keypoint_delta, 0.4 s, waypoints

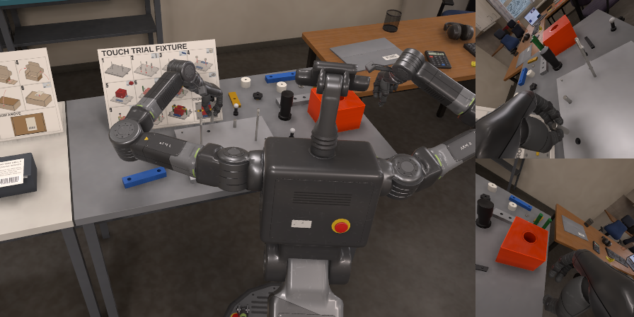R 505 871 1288, 0 100 1, 3 -1 100, 29, tips 16 25 124, 24 69 125, 6 69 125, -10 40 66, -22 39 59. L -57 986 1343, 0 100 1, -83 0 -56, 3, tips 15 -38 124, 24 -57 125, 6 -54 125, -10 -43 56, -22 -42 51. Base. Camera 1084, 2 67 74, 100 -4 0

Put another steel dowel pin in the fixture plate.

R500500501500501504500501495t500500500i500500500m500500500r500500499l501500500 L487527491503500500496500494t499495499i499505499m500503499r500500501l500501501 B500500500
